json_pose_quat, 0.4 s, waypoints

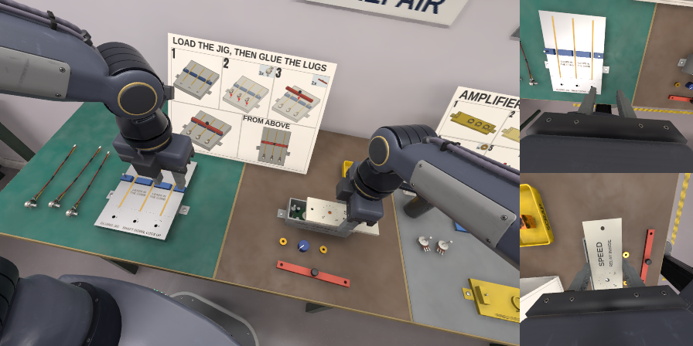R 468 -231 105, -1 0 -100, -97 -23 1, 57. L 351 122 163, 0 0 -100, 22 -98 0, 37. Base. Camera 178 -111 575, 54 16 -83, 40 -91 8
{"right": {"position": [0.468, -0.231, 0.105], "rotation": [0.002, 0.783, -0.621, -0.002], "gripper": 0.057}, "left": {"position": [0.351, 0.122, 0.163], "rotation": [0.000, -0.994, -0.111, -0.001], "gripper": 0.037}, "base": [0.000, 0.000, 0.000]}

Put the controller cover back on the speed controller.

{"right": {"position": [0.480, -0.194, 0.093], "rotation": [0.000, 0.781, -0.625, 0.003], "gripper": 0.047}, "left": {"rotation": [0.000, -0.994, -0.111, -0.007]}, "base": [0.000, -0.001, 0.000]}
